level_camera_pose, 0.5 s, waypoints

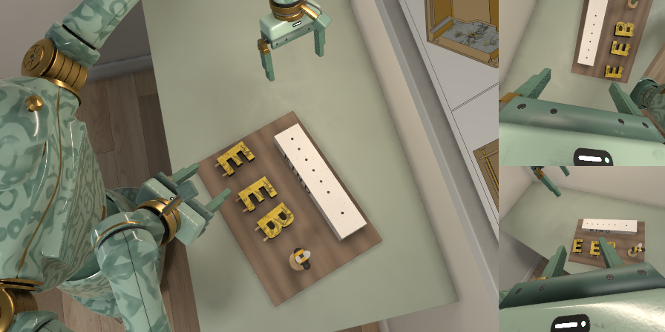R -89 747 233, 46 63 62, 78 5 -63, 61. L 76 822 519, 14 94 -31, -87 -3 -50, 110. Base. Camera 1090, -2 94 33, 100 2 0
R478687308546563562578505437061 L519705380514594469413497450110 B500500500

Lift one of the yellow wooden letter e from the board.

R495707322535591524556501417068
